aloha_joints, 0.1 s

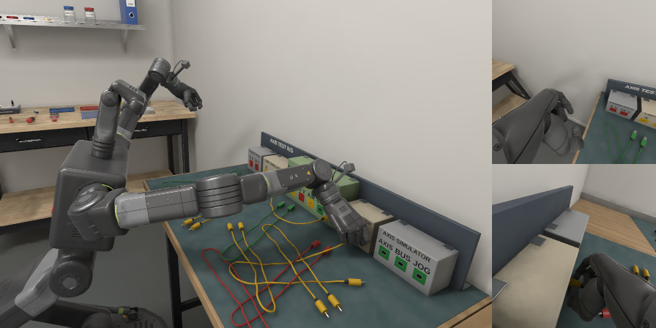R joints 124 28 -117 52 72 -79 115, 761 -374 25, 36 4 -93, 12 -99 0, 3, tips 15 34 106, 18 60 109, 6 45 63, -10 43 56, -22 42 51. L joints 161 63 -88 114 90 -112 108, 439 309 273, 39 -27 -88, -57 -82 0, 13, tips 17 -27 106, 17 -67 108, 6 -44 74, -10 -40 66, -21 -39 59. Torso joints 119. Base. Camera 230 -990 531, 29 89 -35, 95 -30 2
[2.806, 1.099, -1.540, 1.992, 1.565, -1.951, 1.887, 0.14, 0.017, -0.027, 0.106, 0.017, -0.067, 0.108, 0.006, -0.044, 0.074, -0.010, -0.040, 0.066, -0.021, -0.039, 0.059, 2.164, 0.490, -2.039, 0.902, 1.259, -1.371, 2.004, 0.03, 0.015, 0.034, 0.106, 0.018, 0.060, 0.109, 0.006, 0.045, 0.063, -0.010, 0.043, 0.056, -0.022, 0.042, 0.051, 0.119, 0.000, 0.000, 0.000]

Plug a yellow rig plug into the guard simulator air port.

[2.808, 1.099, -1.538, 1.993, 1.566, -1.953, 1.887, 0.14, 0.017, -0.026, 0.106, 0.017, -0.067, 0.108, 0.006, -0.044, 0.074, -0.010, -0.040, 0.066, -0.022, -0.039, 0.059, 2.164, 0.489, -2.038, 0.897, 1.261, -1.372, 1.998, 0.05, 0.015, 0.032, 0.106, 0.018, 0.061, 0.108, 0.006, 0.044, 0.063, -0.010, 0.042, 0.056, -0.022, 0.042, 0.052, 0.119, 0.000, 0.000, 0.000]
